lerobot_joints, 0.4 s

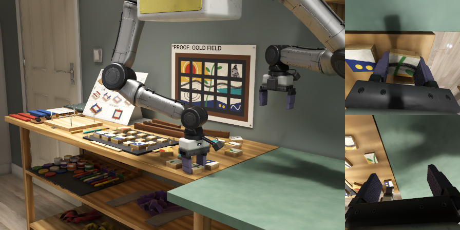R joints 22 44 -65 126 38 -93 70, 290 -171 218, 0 0 -100, 0 -100 0, 94. L joints -19 10 -71 90 -15 -75 -26, 5 -30 17, 0 0 -100, -98 19 0, 49. Torso joints 683. Base. Camera -960 -847 446, 71 68 -19, 69 -72 0
{"right_j1.pos": 21.9, "right_j2.pos": 43.6, "right_j3.pos": -65.1, "right_j4.pos": 126.4, "right_j5.pos": 37.6, "right_j6.pos": -93.3, "right_j7.pos": 70.1, "right_grip.pos": 100, "left_j1.pos": -18.7, "left_j2.pos": 9.6, "left_j3.pos": -70.8, "left_j4.pos": 89.8, "left_j5.pos": -15.0, "left_j6.pos": -74.8, "left_j7.pos": -26.3, "left_grip.pos": 52, "t1.pos": 683.3, "forward.pos": 0.0, "left.pos": 0.0, "turn_left.pos": 0.0}

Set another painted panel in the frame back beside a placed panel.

{"right_j1.pos": 21.9, "right_j2.pos": 43.5, "right_j3.pos": -65.1, "right_j4.pos": 126.4, "right_j5.pos": 37.6, "right_j6.pos": -93.3, "right_j7.pos": 70.1, "right_grip.pos": 100, "left_j1.pos": -18.9, "left_j2.pos": 15.9, "left_j3.pos": -71.7, "left_j4.pos": 102.8, "left_j5.pos": -13.2, "left_j6.pos": -81.7, "left_j7.pos": -31.9, "left_grip.pos": 42, "t1.pos": 683.3, "forward.pos": 0.0, "left.pos": 0.1, "turn_left.pos": 0.0}
